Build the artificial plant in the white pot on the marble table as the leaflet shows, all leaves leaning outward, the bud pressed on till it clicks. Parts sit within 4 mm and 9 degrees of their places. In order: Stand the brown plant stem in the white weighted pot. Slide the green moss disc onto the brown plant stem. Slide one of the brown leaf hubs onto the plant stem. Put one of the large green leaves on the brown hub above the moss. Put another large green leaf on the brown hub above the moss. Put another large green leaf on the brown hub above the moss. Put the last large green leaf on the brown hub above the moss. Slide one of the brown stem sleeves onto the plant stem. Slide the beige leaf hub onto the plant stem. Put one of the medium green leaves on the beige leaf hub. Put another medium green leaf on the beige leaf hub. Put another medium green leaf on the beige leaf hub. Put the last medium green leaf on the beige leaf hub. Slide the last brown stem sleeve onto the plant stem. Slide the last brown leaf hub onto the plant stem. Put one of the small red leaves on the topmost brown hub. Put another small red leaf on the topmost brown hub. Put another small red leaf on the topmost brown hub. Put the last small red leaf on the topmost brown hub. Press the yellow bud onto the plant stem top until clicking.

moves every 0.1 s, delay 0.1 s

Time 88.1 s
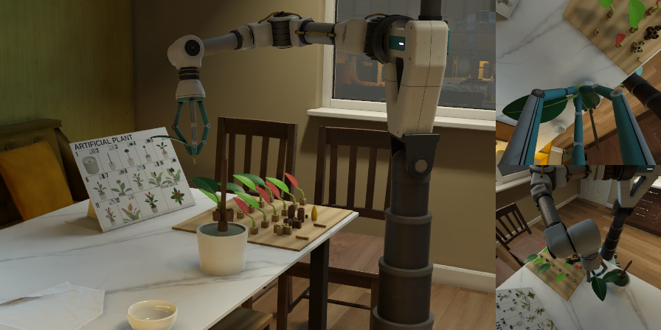C512 R463601748508597477595486472003t500492700i508504699m494504699e526517818

R520505431499484502500
R523512433499484502500
R524520437499484502500
R524527442499485501500e478510469
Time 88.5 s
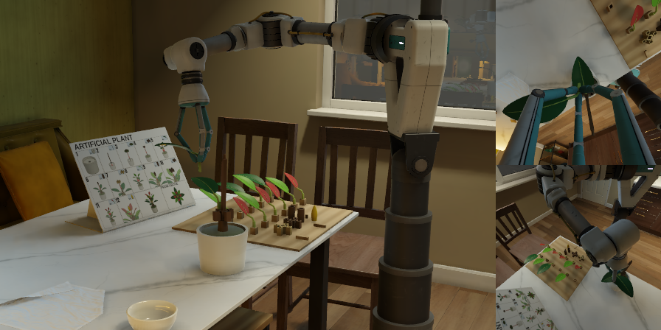C512 R470603725510597478599488491003t500492700i508504699m494504699e518518807

R523533451499489501500e482514473
R521536461499493501500t501510496m506496498e485515476
R517532472e490516483
R512525481
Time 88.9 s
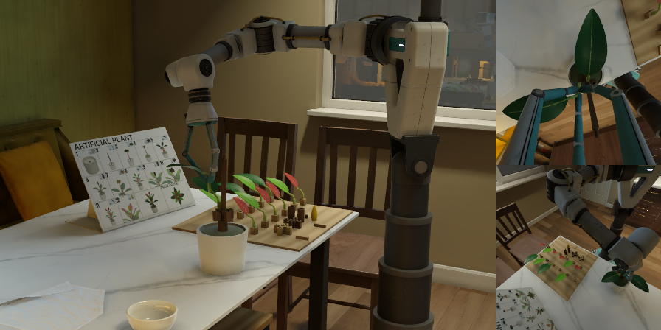C512 R477613710512597479599489503003t500492700i508504699m494504699e513521800

R508517488
R505509494
R503503497500500500500
hold
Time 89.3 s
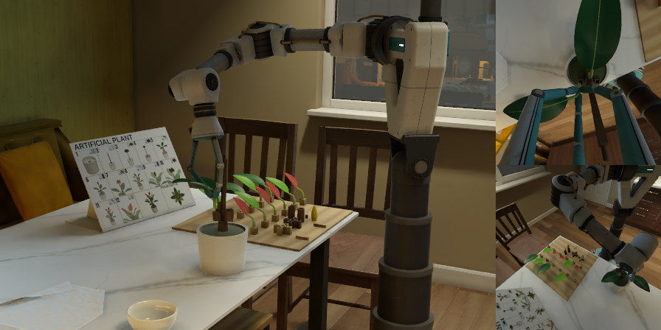C512 R480620705512597479599489504003t500493699i508504699m493504699e511525796

R501499499
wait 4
R501499500
hold
hold
R501500500500500499500
R501502501500500497500
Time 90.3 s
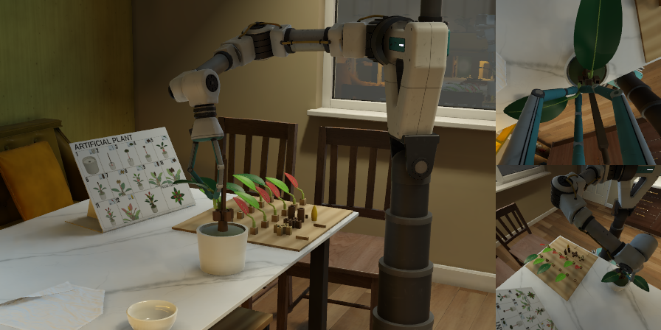C512 R480621706512597479599489504003t500493699i508504699m493504699e511525796

R500504501500501496500
R501505501
R501506500
R502506499
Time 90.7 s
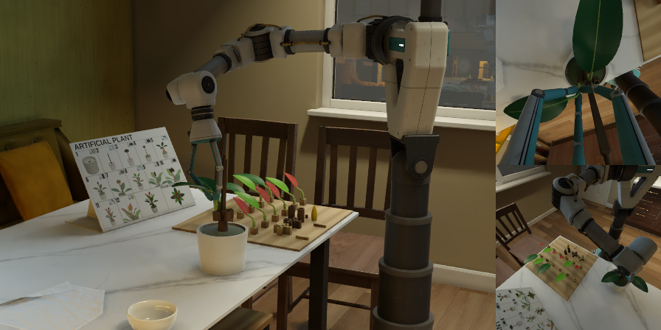C512 R479622706515596478599485504003t500493699i508504699m493504699e511526796

R502506499
R502506499
R502506499
R502506499
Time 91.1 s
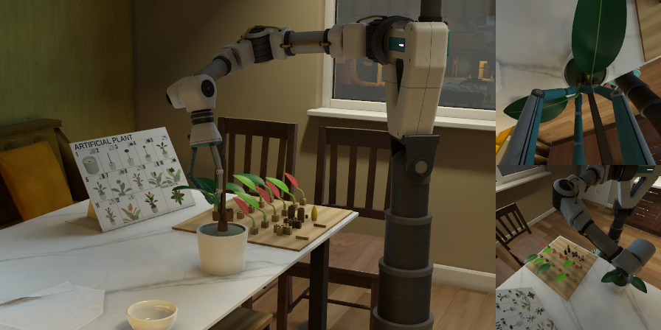C512 R480625706515596479599485503003t500493699i508504699m494504699e511528795

R502505499
R502505499
R503505499t501510496i489489495m506497497
hold
